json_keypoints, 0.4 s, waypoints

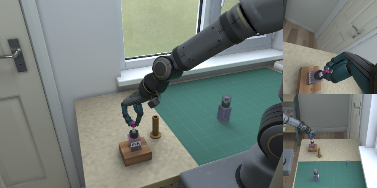R 349 253 138, 0 -1 -100, 71 70 -1, 7, tips 13 27 105, 21 46 106, 5 47 106. Base. Camera -165 405 518, 83 -30 -47, -35 -94 -3
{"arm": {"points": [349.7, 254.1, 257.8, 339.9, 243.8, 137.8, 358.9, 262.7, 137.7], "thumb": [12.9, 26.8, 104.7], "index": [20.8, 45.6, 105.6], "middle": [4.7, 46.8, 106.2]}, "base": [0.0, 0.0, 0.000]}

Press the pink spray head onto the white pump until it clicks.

{"arm": {"points": [350.8, 254.6, 250.4, 344.2, 246.6, 130.4, 356.6, 262.4, 130.3], "thumb": [13.9, 43.7, 98.8], "index": [18.5, 38.4, 102.6], "middle": [4.7, 37.4, 101.3]}, "base": [0.2, 0.1, 0.000]}
